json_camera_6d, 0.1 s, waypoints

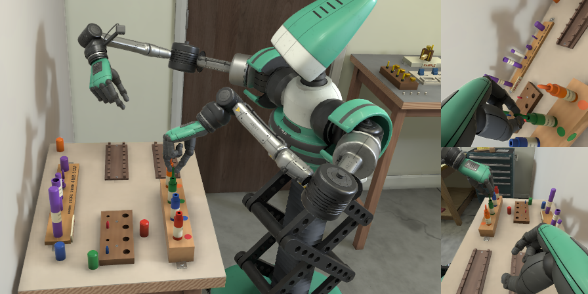R -287 -135 1459, 50 76 41, -7 51 -86, 21, tips 15 22 124, 15 72 126, 7 43 74, -10 40 66, -22 39 60. L -118 53 1251, -20 96 19, 98 19 5, 0, tips 15 -39 124, 16 -56 124, 7 -45 63, -10 -42 56, -22 -42 51. Base. Camera 843, 9 -85 -51
{"right": {"position": [-0.287, -0.135, 1.459], "rotation": [0.866, -0.400, -0.301, -0.065, 0.506, -0.860], "gripper": 0.021, "thumb": [0.015, 0.022, 0.124], "index": [0.015, 0.072, 0.126], "middle": [0.007, 0.043, 0.074], "ring": [-0.010, 0.040, 0.066], "little": [-0.022, 0.039, 0.060]}, "left": {"position": [-0.118, 0.053, 1.251], "rotation": [-0.008, -0.193, 0.981, 0.980, 0.193, 0.046], "gripper": 0.000, "thumb": [0.015, -0.039, 0.124], "index": [0.016, -0.056, 0.124], "middle": [0.007, -0.045, 0.063], "ring": [-0.010, -0.042, 0.056], "little": [-0.022, -0.042, 0.051]}, "base": [0.000, 0.000, 0.000]}

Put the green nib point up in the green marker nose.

{"right": {"position": [-0.287, -0.135, 1.459], "rotation": [0.866, -0.400, -0.301, -0.065, 0.505, -0.861], "gripper": 0.021, "thumb": [0.015, 0.022, 0.124], "index": [0.016, 0.073, 0.125], "middle": [0.007, 0.043, 0.074], "ring": [-0.010, 0.040, 0.065], "little": [-0.021, 0.039, 0.060]}, "left": {"position": [-0.119, 0.061, 1.254], "rotation": [-0.008, -0.204, 0.979, 0.979, 0.196, 0.048], "gripper": 0.000, "thumb": [0.016, -0.048, 0.121], "index": [0.017, -0.050, 0.122], "middle": [0.007, -0.045, 0.063], "ring": [-0.010, -0.041, 0.056], "little": [-0.021, -0.041, 0.052]}, "base": [0.000, 0.000, 0.000]}
